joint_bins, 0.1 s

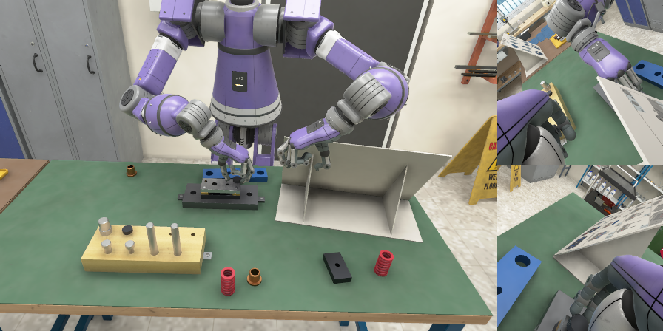R joints 52 21 -56 101 69 -77 -40, 354 54 73, 0 0 -100, -17 98 0, 28, tips 15 27 124, 24 69 125, 6 70 126, -10 40 66. L joints 67 55 -45 89 101 -85 -58, 459 240 198, 0 0 -100, -9 100 0, 35, tips 15 -13 110, 15 -81 111, 7 -44 75, -10 -41 66. Torso joints 518. Base. Camera 1127 222 632, -83 -14 -55, -18 98 3

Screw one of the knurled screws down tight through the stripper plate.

128 127 128 128 127 128 129 64 128 128 128 128 128 128 128 128 128 128 128 128 128 128 128 128 128 128 128 93 128 128 128 128 128 128 128 128 128 128 128 128 128 128 128 128
